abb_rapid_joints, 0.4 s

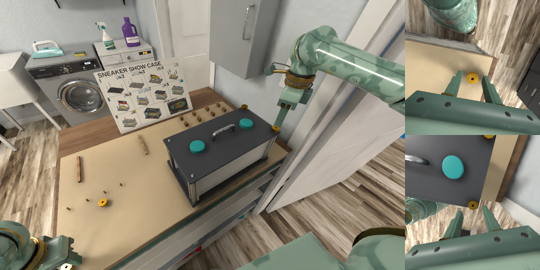R joints 83 74 -66 107 136 -128 42, 417 -407 1098, 0 0 -100, 60 -80 0, 44. L joints 43 71 -69 132 87 -96 -81, 295 293 887, -1 0 -100, -16 99 0, 44. Torso joints 378. Base. Head -20 45. Camera 129 -28 1418, 67 -24 -70, -34 -94 0
T_ROB_R: MoveAbsJ [82.7,74.2,-66.2,107.4,135.8,-127.6,41.5], vmax, fine, tool0;
T_ROB_R: g_MoveTo 43.8;
T_ROB_L: MoveAbsJ [42.9,70.6,-69.3,132.1,87.4,-95.7,-80.7], vmax, fine, tool0;
T_ROB_L: g_MoveTo 44.3;
Set_torso [378.3];
Set_base [0.0,0.0,0.0];
Set_head [-20.1,44.6];

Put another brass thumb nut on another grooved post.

T_ROB_L: MoveAbsJ [42.5,70.7,-69.3,132.0,86.5,-94.9,-81.1], vmax, fine, tool0;
T_ROB_L: g_MoveTo 0.0;
Set_base [0.0,-0.1,0.0];
Set_head [-20.0,44.6];
